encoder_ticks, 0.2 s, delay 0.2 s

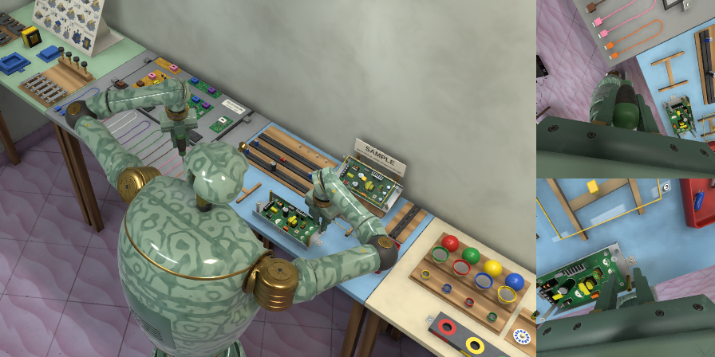R joints 89 29 -87 101 -135 108 -134, 482 -105 85, 1 0 -100, -16 -99 0, 26. L joints 153 83 -122 131 154 -127 146, 338 357 257, 0 -1 -100, 79 -61 0, 29. Torso joints 278. Base. Camera -539 -695 1602, 52 41 -75, 64 -77 2
3058,2382,1054,3199,510,3282,527,26,3790,2995,660,3541,3799,601,3705,29,278,0,0,2048

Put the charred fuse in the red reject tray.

3054,2222,1054,3151,485,3305,567,26,3794,2996,661,3541,3805,596,3708,19,277,0,0,2048
